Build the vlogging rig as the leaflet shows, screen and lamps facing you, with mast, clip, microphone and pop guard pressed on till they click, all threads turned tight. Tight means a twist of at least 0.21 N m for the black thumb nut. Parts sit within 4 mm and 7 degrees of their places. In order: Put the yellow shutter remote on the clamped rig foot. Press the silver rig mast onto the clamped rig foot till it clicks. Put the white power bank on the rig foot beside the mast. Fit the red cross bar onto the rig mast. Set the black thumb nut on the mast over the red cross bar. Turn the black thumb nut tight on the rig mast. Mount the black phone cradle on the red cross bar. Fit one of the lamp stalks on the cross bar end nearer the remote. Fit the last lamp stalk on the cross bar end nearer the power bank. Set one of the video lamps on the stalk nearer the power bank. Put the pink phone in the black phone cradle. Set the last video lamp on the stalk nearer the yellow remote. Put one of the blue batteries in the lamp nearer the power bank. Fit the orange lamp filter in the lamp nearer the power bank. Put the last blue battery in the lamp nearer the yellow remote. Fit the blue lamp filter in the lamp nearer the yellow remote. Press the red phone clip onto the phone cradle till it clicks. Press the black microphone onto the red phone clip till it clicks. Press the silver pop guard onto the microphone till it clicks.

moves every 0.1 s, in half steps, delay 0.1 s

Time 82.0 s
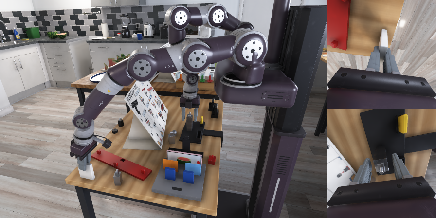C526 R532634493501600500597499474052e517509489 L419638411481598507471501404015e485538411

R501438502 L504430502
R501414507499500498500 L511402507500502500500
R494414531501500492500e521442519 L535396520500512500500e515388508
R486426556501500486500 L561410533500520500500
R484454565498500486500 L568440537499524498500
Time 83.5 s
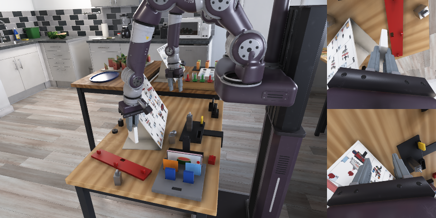C526 R515610541507600495583491445052e527485535 L469610438489598517416500446015e502491423

R480498554507512512500 L624498561499552483500
R489498527 L624496561497552481500
R496498511503500503500e503502503 L624496561496550483500e524486563
L625496560494550484500e530490571
L622496559494550487500e541494575
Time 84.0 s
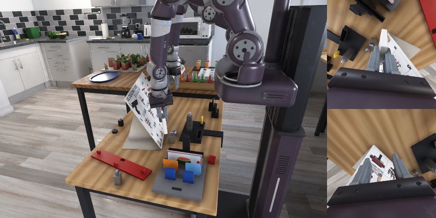C526 R511609551500600499578499438052e530486541 L501610454510599514401511488015e512486436

L622498559498550494500e559494571
L620502559503546503500
L612514560512534511500
Re498500501 L607530559518518516500e627538496
Re498500501 L583544543519504513500e598554481
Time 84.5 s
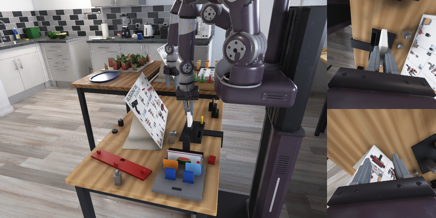C526 R511609552500600499578499438052e531486541 L531612470511599511404508525015e532486451

L548550523512500505500
L523552512507500502500
L515550508504500502500
R502500499 L511542504
L507534499503500500500
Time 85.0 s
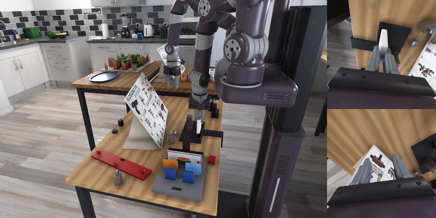C526 R511609551500600499578499438052e530486541 L542625475506598519403501526015e546500449

L503518497
L500504497
hold
hold
hold
hold
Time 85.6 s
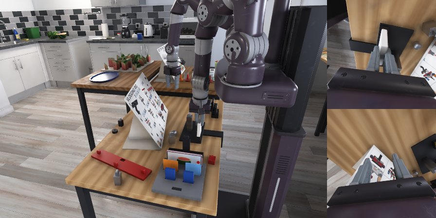C526 R511610551500600499578499438052e530486541 L542629475506598520403500526015e545504451

R500498497 L502500499
R502498496
R502498496
hold
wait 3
L503500503503500500500
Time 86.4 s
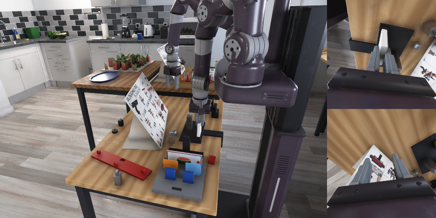C526 R511610551500600499578499438052e530486541 L542629475506598520403500526015e545505451

L502500506504500499500
L502498506504500499500
L501500504
L501504502
L502508499
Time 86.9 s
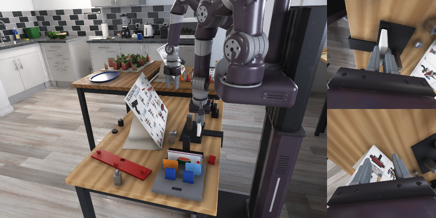C526 R511610551500600499578499438052e530486541 L542629477506597523403500526015e545505452

L503508497
L502508499
L502508499
L502508499
L502508499502500499500
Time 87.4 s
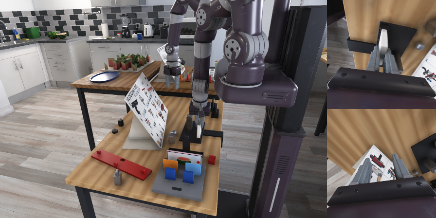C526 R511610551500600499578499438052e530486541 L542632477506597523403500526015e544508453

L500508500
L500508500
L501506502500500500500
L503508500
hold
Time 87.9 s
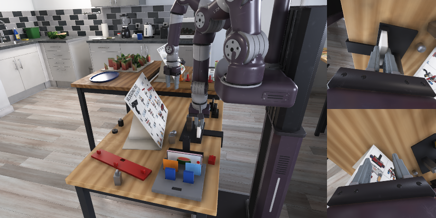C526 R511609551500600499578499438052e530486541 L542635477507597522403501526015e543510454

hold
L501502502500500500500
hold
L502498499
hold
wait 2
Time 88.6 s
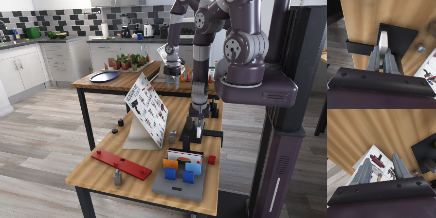C526 R511610551500600499578499438052e530486541 L542635477507597522403501526015e543510454

hold
L502498499500500500525
hold
hold
L502500499
L502494499
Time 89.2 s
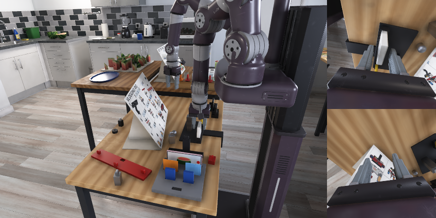C526 R511610551500600499578499438052e530486541 L542635477507597522403501526040e543510454

L502480499501500502500
L499460493500500500500
L490436482493500495500
L481432474486498493500
Re500500500 L472456466480494488500e439450533
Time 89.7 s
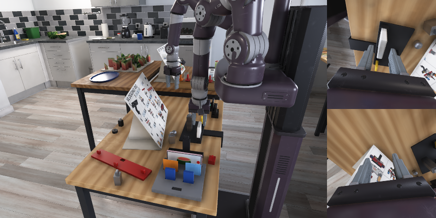C526 R511609551500600499578499438052e530486541 L541627476507598521403502526040e542502454

L468480462479492484500
L467488460479492484500
L468488459477490485500
L448492444480472488500
L422500425482448494540
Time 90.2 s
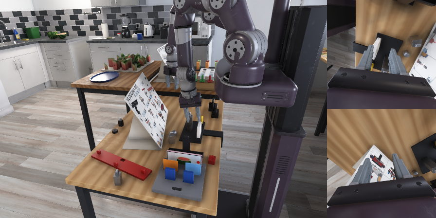C526 R511610551500600499578499438052e530486541 L532619467519598503403518518040e522493463

L400506417487436500540
L389508423491436505526
L380508434495442509500
L372508443494444515500
L368506451494448518500
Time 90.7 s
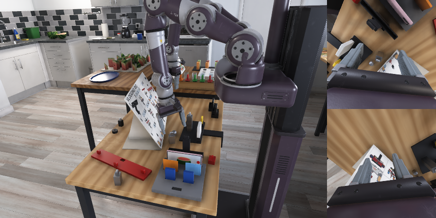C526 R511610551500600499578499438052e530486541 L506620448519598503408519467086e498494444

L366504455495450519500
L362506456495452519500
L362510456495454519500
L368524457495456512500
L376540460494458505500
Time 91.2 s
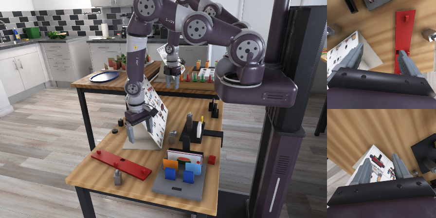C526 R511609551500600499578499438052e530486541 L471622437503600504429505429086e491499430

L403562469494468502500
L438582479497482503500
L470578489500492503500
L491558495
L499530498
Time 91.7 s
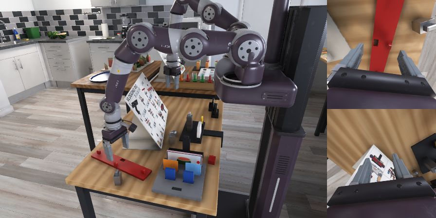C526 R511609551500600499578499438052e530486541 L449639430501600501448501414086e485522425

hold
hold
L503510500
L503520500
L506530501
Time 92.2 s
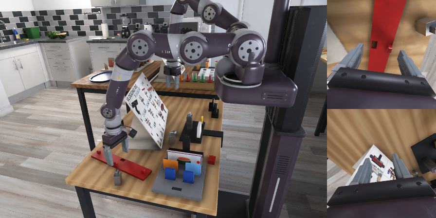C526 R511609551500600499578499438052e530486541 L448643430500600501448501414086e485526425

L503532500
L504530499
L502520499
hold
hold
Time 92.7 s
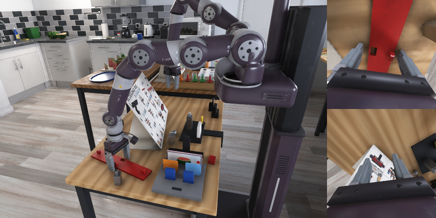C526 R511609551500600499578499438052e530486541 L449651430501600501448501414086e485534425

hold
hold
L503498500500500500460
L503498500500500500460
L502498499500500500460
L502498499500500500490
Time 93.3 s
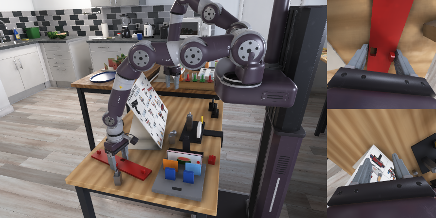C526 R511609551500600499578499438052e530486541 L449651430500600501448501414060e485534425

L502498499500500500490
L503498500500500500490
hold
hold
L502498499
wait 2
L502484499
L502462499
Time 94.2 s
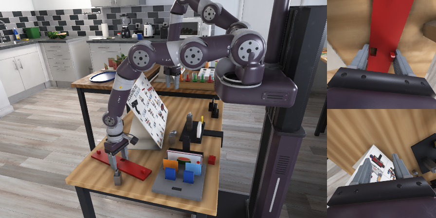C526 R511609551500600499578499438052e530486541 L449651430501600501448501414060e485534425

L500426500
L501396502
L501374502
L503366500
L502362499
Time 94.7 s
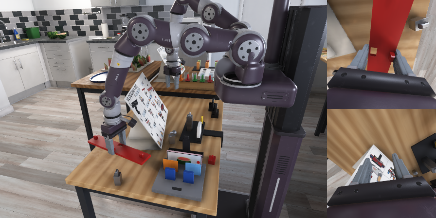C526 R511609551500600499578499438052e530486541 L449628430500600501448500414060e486515425

L502362499
L500362500
L505364503
L521372516500492500500
L545388533500482500500
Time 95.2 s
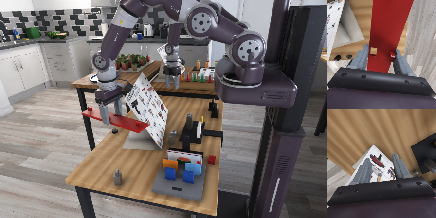C526 R511609551500600499578499438052e530486541 L450593431500600500449500414060e496487424

L573416554499460498500
L594446570500442497500
L605474579503432497500
L609492581503430497500
L610504582502428499500
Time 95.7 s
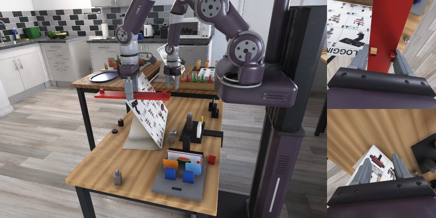C526 R511609551500600499578499438052e530486541 L471578446499600500492500400060e514469431

L612508581502428499500
L612510581503428497500
L611510580503428497500
L609508581503428497500
L609510581503428497500
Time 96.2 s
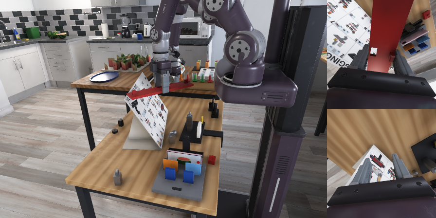C526 R511609551500600499578499438052e530486541 L500580467499600499555500417060e527463443

L611512580503428497500
L609518578503428497500
L605534576503434497500
L597556570503446497500
L575584552503468497500
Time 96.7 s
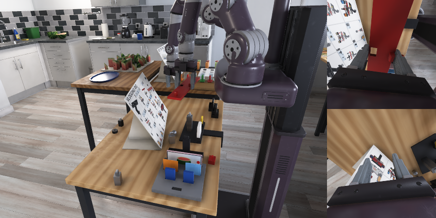C526 R511609551500600499578499438052e530486541 L527587487499600499594500465060e540465459

L547606534
L523616515
L508610501
L502580496
L500550497
